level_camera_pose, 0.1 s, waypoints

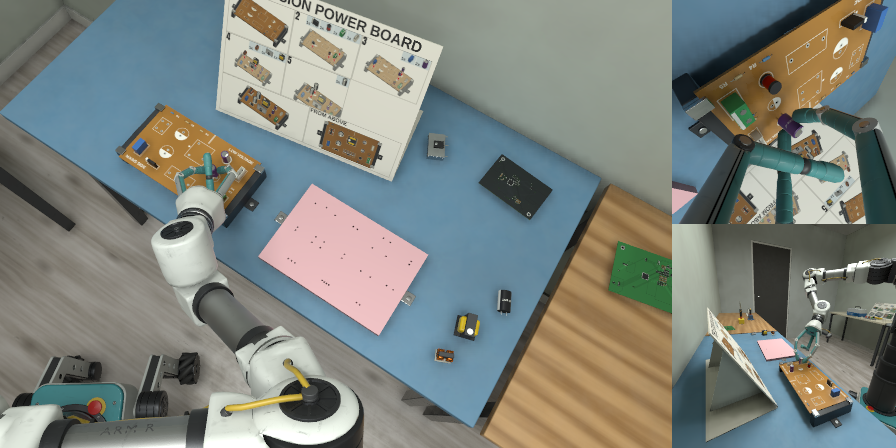R -212 908 432, -4 67 74, -6 -74 67, 42, tips 0 54 154, 16 8 201, -9 6 200. Base. Camera 983, 3 94 34, 100 -3 0
R447727358496567574494426567042t500500500i500500500m500500500 B500500500

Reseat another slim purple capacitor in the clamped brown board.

R446730359497564577496423564027i495499498m505500499
